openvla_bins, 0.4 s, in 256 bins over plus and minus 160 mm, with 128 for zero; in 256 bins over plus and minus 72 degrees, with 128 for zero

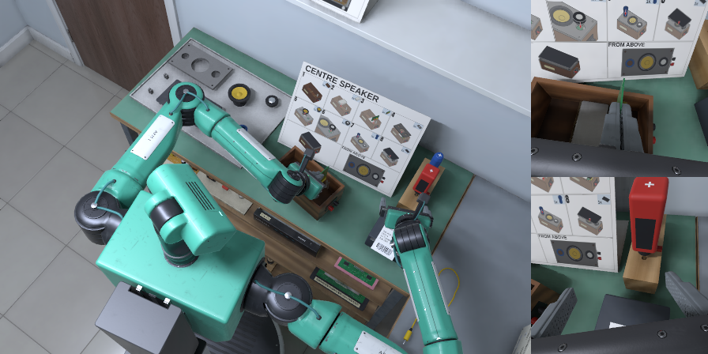R 394 83 1473, 17 -35 92, 97 20 -10, 110. L 158 -2 1545, 51 -13 85, 71 63 -32, 1. Base. Camera 1506, 1 -47 -88

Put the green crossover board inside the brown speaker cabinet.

128 128 128 128 128 128 255 136 130 135 128 128 128 2 128 128 128
